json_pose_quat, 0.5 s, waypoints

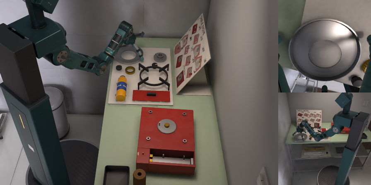R 612 37 25, 0 0 -100, -85 -53 0, 148, tips 0 -108 135, 95 55 138, -95 55 138. Base. Camera -627 -1156 1370, 53 47 -70, 67 -74 1
{"arm": {"position": [0.612, 0.037, 0.025], "rotation": [0.001, 0.876, -0.483, 0.000], "gripper": 0.148, "thumb": [0.000, -0.108, 0.135], "index": [0.095, 0.055, 0.138], "middle": [-0.095, 0.055, 0.138]}, "base": [0.000, 0.000, 0.000]}

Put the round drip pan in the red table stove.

{"arm": {"position": [0.612, 0.037, 0.013], "rotation": [0.000, 0.876, -0.483, 0.001], "thumb": [0.000, -0.107, 0.137], "index": [0.093, 0.054, 0.138], "middle": [-0.093, 0.054, 0.138]}}
